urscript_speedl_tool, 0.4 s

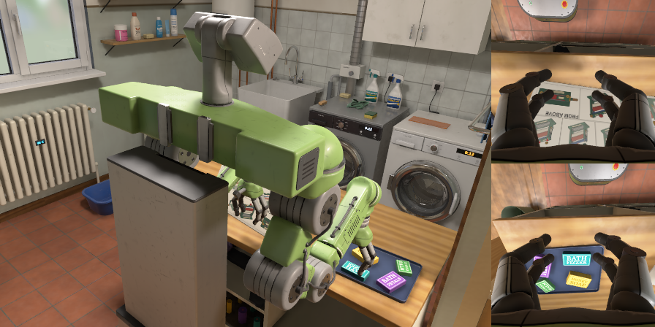R 352 781 956, 0 100 0, -78 0 63, 66, tips 18 -41 147, 18 41 147, -18 41 147, -18 -41 147. L 41 779 1205, 0 100 0, -78 0 62, 65, tips 18 41 147, 18 -41 147, -18 -40 146, -18 41 147. Base. Camera 1739, 2 43 90, 100 -4 0

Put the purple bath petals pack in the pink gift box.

speedl(in_tool([0.000, -0.001, 0.000, 0.00, 0.00, 0.00]), a=5) # right
rq_move(121) # right
set_thumb([0.000, 0.000, 0.000]) # right
set_index([0.000, 0.000, 0.000]) # right
set_middle([0.000, 0.000, 0.000]) # right
set_ring([0.000, 0.000, 0.000]) # right
speedl(in_tool([0.000, -0.001, 0.000, 0.00, 0.00, 0.00]), a=5) # left
rq_move(122) # left
set_thumb([0.000, 0.000, 0.000]) # left
set_index([0.000, 0.000, 0.000]) # left
set_middle([0.000, 0.000, 0.000]) # left
set_ring([0.000, 0.000, 0.000]) # left
set_base([0.005, -0.169, -0.004])
